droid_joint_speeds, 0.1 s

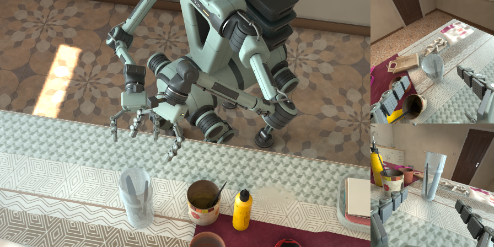R joints 51 -2 -57 98 -155 45 21, 573 300 150, 52 84 -17, 85 -53 -1, 116. L joints 109 70 -69 100 -110 94 40, 600 448 327, 69 22 -69, 30 -95 0, 116. Torso joints 237. Camera 978 1237 1781, -29 -46 -84, -83 56 -2

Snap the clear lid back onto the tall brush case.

done
